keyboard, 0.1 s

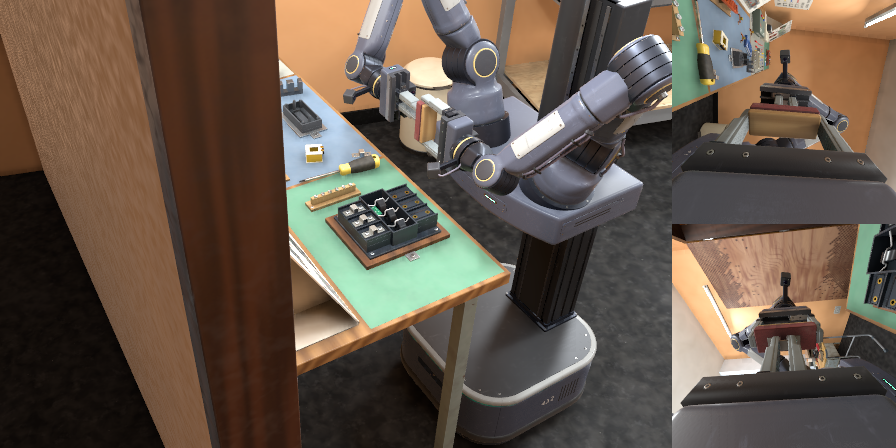R 172 824 1342, 50 0 -87, 0 100 -1, 11. L 184 827 1318, -50 0 86, -1 -100 0, 89. Base. Camera 1915, 0 64 77, 100 0 0

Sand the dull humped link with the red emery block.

R> w1 x11 L> x10
